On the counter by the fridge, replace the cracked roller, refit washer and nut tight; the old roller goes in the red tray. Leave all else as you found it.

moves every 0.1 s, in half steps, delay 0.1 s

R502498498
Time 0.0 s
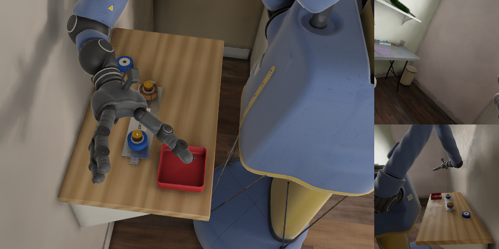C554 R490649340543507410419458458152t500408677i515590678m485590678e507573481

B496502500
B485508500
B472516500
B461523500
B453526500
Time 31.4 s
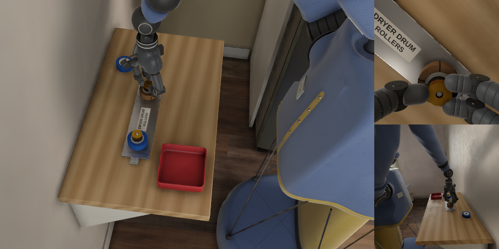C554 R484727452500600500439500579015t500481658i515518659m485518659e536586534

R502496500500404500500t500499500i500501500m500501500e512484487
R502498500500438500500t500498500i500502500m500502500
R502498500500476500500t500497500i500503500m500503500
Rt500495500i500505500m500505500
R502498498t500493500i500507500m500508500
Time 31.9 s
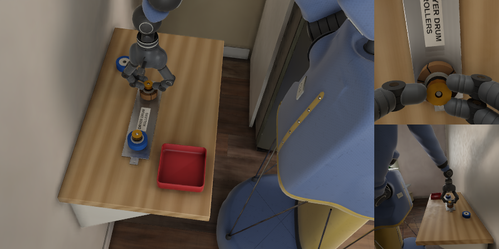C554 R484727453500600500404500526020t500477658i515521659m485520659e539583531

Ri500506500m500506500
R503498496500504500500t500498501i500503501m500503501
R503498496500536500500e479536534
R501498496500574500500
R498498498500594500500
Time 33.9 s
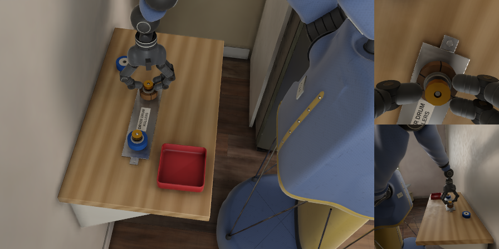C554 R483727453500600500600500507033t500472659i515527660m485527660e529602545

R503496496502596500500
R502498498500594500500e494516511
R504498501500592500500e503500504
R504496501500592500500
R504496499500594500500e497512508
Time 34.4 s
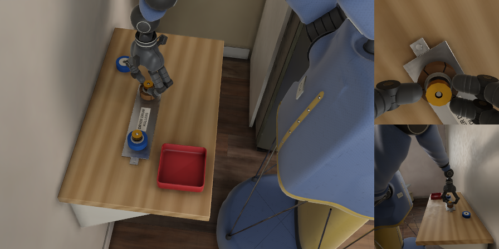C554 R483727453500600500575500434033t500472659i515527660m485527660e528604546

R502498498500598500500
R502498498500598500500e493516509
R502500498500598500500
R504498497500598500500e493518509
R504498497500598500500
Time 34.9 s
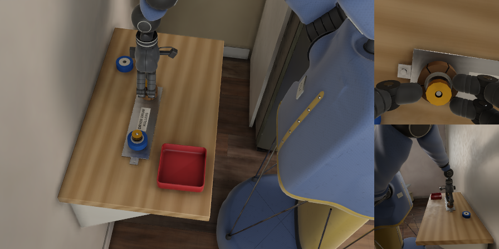C554 R483727453500600500488500401033t500472659i515527660m485527660e527607548

R502496498500598500500e495516507
R502498498500598500500
R503498496500598500500e493516507
R503498496500598500500
R503498496500578500500t500510500i500491500m500491500
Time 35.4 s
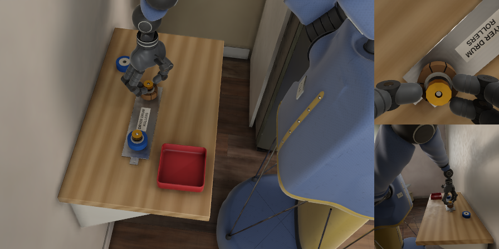C554 R484727453500600500415500448033t500472659i515527660m485527660e525611550

R503498496500540500500t500512500i500488500m500488500
Rt500503499i500498499m500498499
R501496496500502500500t500508494i500495496m500495496
R500498498500480500500t500517488i500488492m500488492e504496499
R500498498502440500500t500523485i500482490m500483490
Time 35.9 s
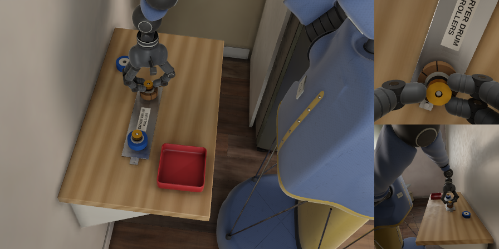C554 R484727453500600500402500482021t500477659i515521660m485521660e524613551

R500496498500410500500i500484492m500484492e506488497
R500494498500400500500t500523487i500482492m500483492
R500494498500400500500e508486497
R498494498500400500500t500522486
R499494496500400500500e507486495
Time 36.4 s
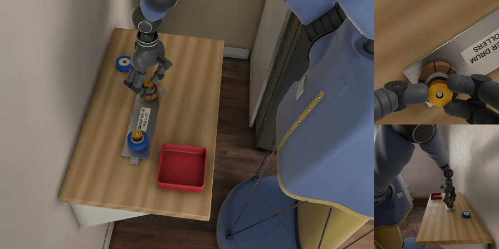C554 R484727454500600500438500421015t500481657i515519658m485518658e526610549

R501494496500400500500
R501494496502398500500e505484493
R501494494500400500500
R501494494500402500500e507484493
R503496494500400500500
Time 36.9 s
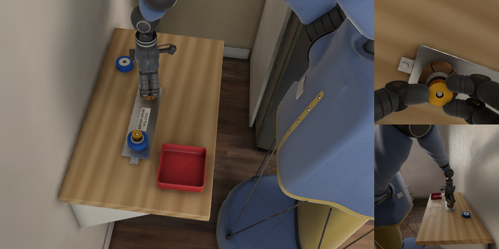C554 R483727454500600500525500403015t500481658i515519659m485518658e527606548

R503496494500400502500e507482491
R503494494500400502500
R505496495500400502500t500520487m500485492
R505496495500398500500e507484491
R504496497500400500500
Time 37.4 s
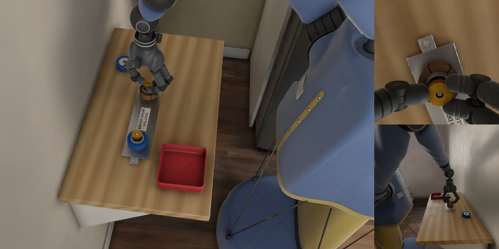C554 R483727453500600500591500459015t500481658i515519659m485518659e529602545

R504496497502400502500
R506496497500400502500e509484491
R506496497500400500500
R506496499500400500500e511484491
R506496499500400500500
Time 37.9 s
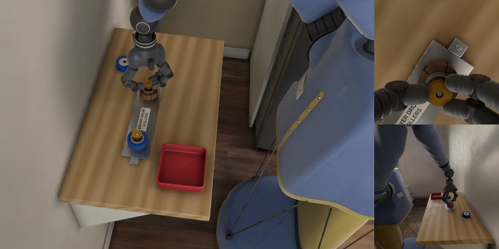C554 R483727452500600500588500547015t500481658i515519659m485518659e531597541

R506496499500400502500e511484493
R506496501500400500500
R506496501500400500500e511484493
R504496501500400500500
R504496501498400500500e513484496
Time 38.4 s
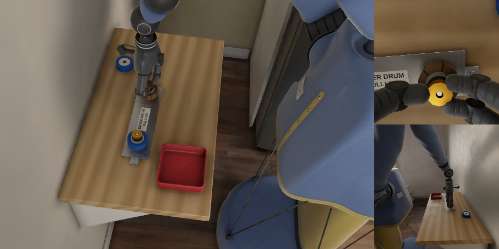C554 R483727452500600501517499599015t500481658i515519659m485518659e533592538

R504496503498400500500
R504496503500400500500
R502496502500400500500t500519488i500485492m500486493e512484489
R502496502500400500500t500509495i500492497m500493497
R502496502500400500500t500499500i500499500m500499500
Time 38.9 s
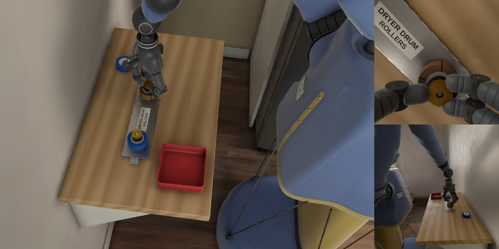C554 R484727452500600500433500574015t500481658i515519659m485518659e536587535

R500496500500416500500t500498500i500501500m500501500e509486493
R500496498498452500500t500498500i500503500m500503500
R502498498t500498500i500504500m500504500
Rt500494500i500507500m500507500
Rt500493500m500507500
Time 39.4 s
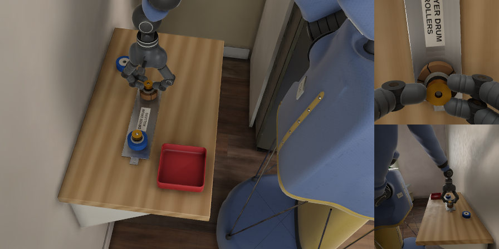C554 R484727453500600500403500525021t500477658i515522659m485521659e538584533

Rt500495500i500503500m500504500
R503496496502518500500i500501501m500502501e486522516
R503496496502556500500e475542533
R500498498500586500500
R498498498500596500500t500501500
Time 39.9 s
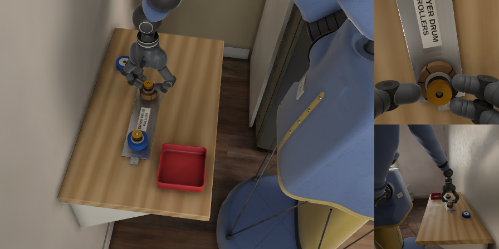C554 R484726452500600500409500543034t500471658i515527660m485527660e536588536

R501498496500598500500e486520512
R501498496500600500500
R501498496500600500500
R500498498500598500500e490520511
R500498498500598500500
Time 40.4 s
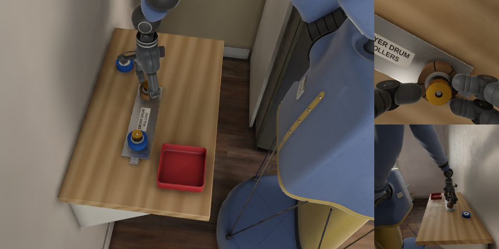C554 R484727452500600500477500597033t500472658i515527660m485527660e532595541

R500498498502598500500
R500498498502598500500e489520509
R500496498500598500500
R500498500500598500500e492518513
R500498500500598500500
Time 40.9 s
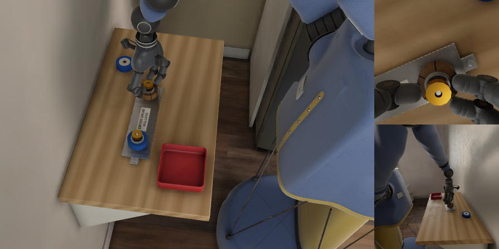C554 R483726452500600500563500578033t500472658i515527660m485527660e530599543

R500498498500598500500e490520511
R502498498500598500500
R502498498500596500500e493518509
R502498500500594500500
R502498500502592500500e497506504
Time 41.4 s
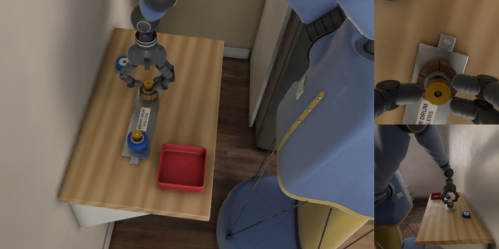C554 R483726453500600500600500499033t500472658i515527660m485527660e528603546

R502498500502594500500e500500500
R503496496500596500500e499504504
R502498498500598500500
R504498501500598500500e492520511
R504498499500598500500
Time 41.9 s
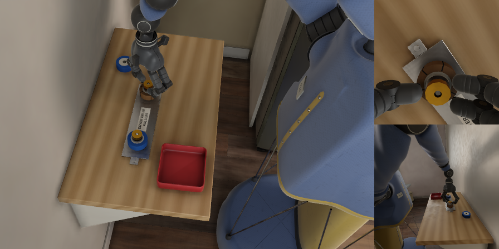C554 R483726453500600500564500423033t500472658i515527660m485527660e528605547

R504498499500598500500e494518511
R502498498500598500500
R502496498500598500500e495516509
R503498496500598500500
R504498497500598500500e493518507
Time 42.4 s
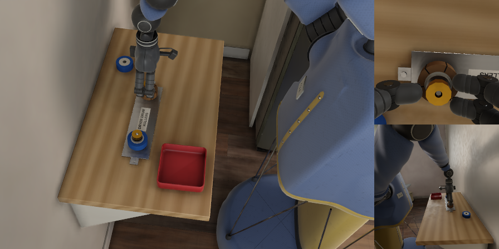C554 R484726453500600500479500402033t500472658i515527660m485527660e526609549

R503498496500598500500
R503498496500598500500e495516507
R503498496500600500500
R503498496500592500500t500504501i500496500m500496500e495512505
R503498496500558500500t500512501i500488500m500488500e500500502
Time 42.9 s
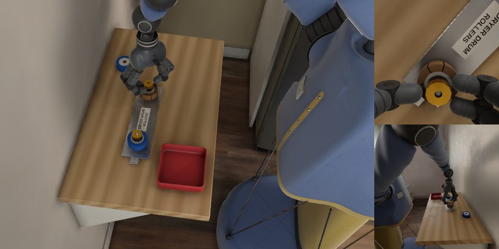C554 R484726453500600500410500457033t500472658i515527660m485527660e525613550

R502498498500524500500t500511500i500488500m500488500e506488497
Rt500500499i500499499m500499499e509484495
R500498498500494500500t500506494i500495495m500496496e509482493
R500498498500460500500t500516488i500487491m500488491e509484495
R502496498500424500500t500522485i500483489m500483490
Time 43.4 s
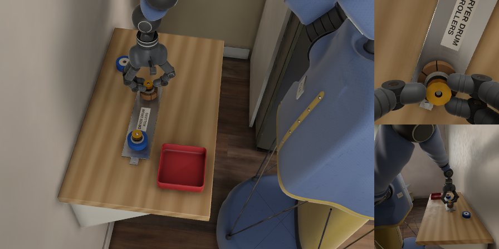C554 R484727453500600500402500481021t500477659i515521660m485521660e526609549

R500494500500404500500t500520487i500484491m500485492e508488497
R500494498500400500500t500522487i500481491m500483492
R501492496500402500500t500521489e509484495
R501492496500400500500i500482492e507484495
R501494496500400500500m500484492e507486495
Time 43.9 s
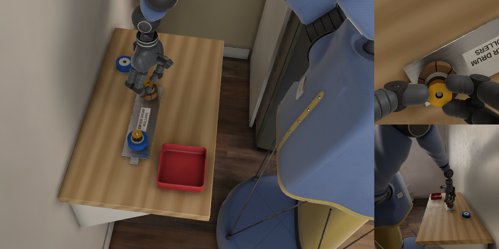C554 R484727454500600500445500416015t500481657i515519658m485517658e528606547

R501494496500404500500e500502502
R501494496500406502500
R501496496500406502500
R503494496500404502500e507486493
R503494496502402500500t500519489m500485492
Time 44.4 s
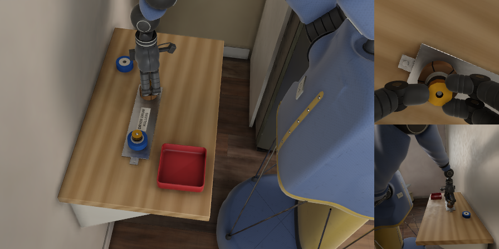C554 R483727454500600500530500405015t500481657i515519659m485518659e529604547

R503496494502402500500
R503496494500402500500e507486493
R504494497500400500500i500483492
R504494497500400502500t500518489e509484491
R504496497500400500500i500484492
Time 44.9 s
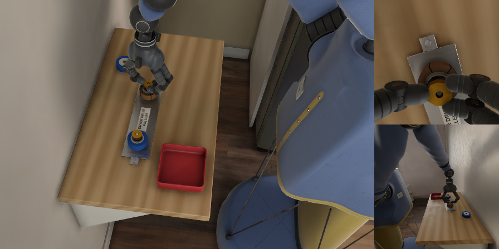C554 R483727453500600500593500464015t500481657i515518659m485518659e530599543

R504496497500400500500e509484493
R504496497500402500500m500486492
R504496497500400502500e509484493
R504496499500400500500
R504496499500400500500e509484493
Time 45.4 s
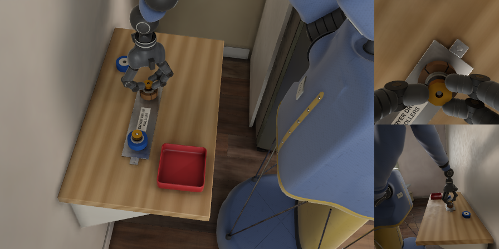C554 R483727452500600500586500552015t500481657i515519659m485518659e532595540

R504496499498402500500
R504494501500400500500e513484494
R504494501500402500500
R504496501500402500500e512482489
R504496501498402500500
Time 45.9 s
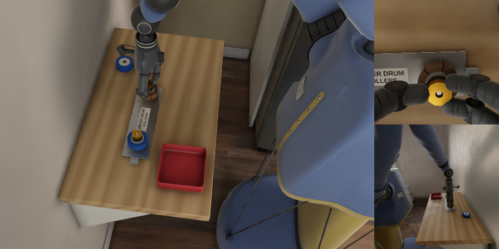C554 R483726452500600501512499599015t500481657i515519659m485518659e535590537

R504494501500400500500e511482491
R502494500500400500500
R502496500500402500500e512482489
R502496500498400500500
R502494500500400500500e512482487
